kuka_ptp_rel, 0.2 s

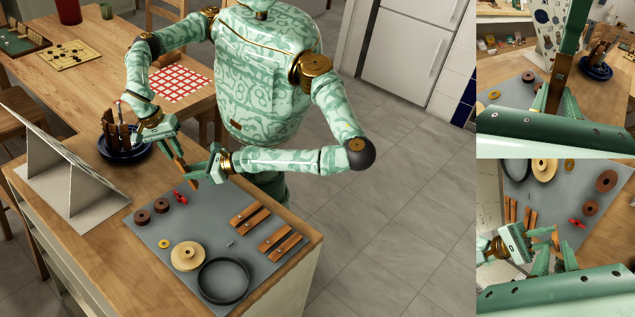R joints 99 -2 -90 55 147 -100 50, 494 94 217, -25 35 -90, 53 -74 -43, 24. L joints 75 64 -94 123 -146 15 31, 470 127 150, 53 -73 -43, -81 -59 0, 27. Torso joints 377. Base. Camera 1035 870 1033, -54 -52 -66, -71 70 4

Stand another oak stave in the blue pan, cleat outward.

R: PTP_REL {A1 -1.72, A2 -0.53, A3 -0.25, A4 0.32, A5 -1.76, A6 1.75, A7 -0.68}
L: PTP_REL {A1 -0.09, A2 0.02, A3 0.12, A4 0.12, A5 -0.16, A6 0.13, A7 0.05}
L: GRIP(0.0)
